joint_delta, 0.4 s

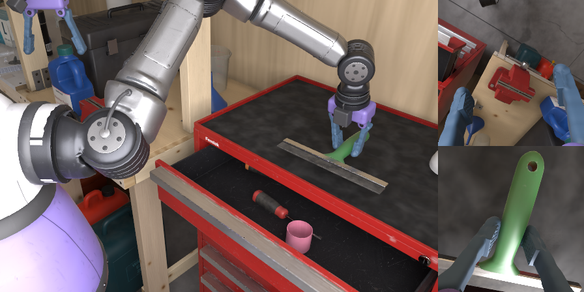R joints 131 21 105 94 59 57 -61, 282 -709 58, 14 -12 -98, -68 -74 0, 28. L joints 132 1 -95 81 -48 93 -101, 372 -64 248, 0 0 -100, 0 100 0, 100. Torso joints 229. Camera -499 -430 562, 84 1 -55, 1 -100 0

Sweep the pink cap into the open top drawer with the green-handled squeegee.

R471527532477514480504472
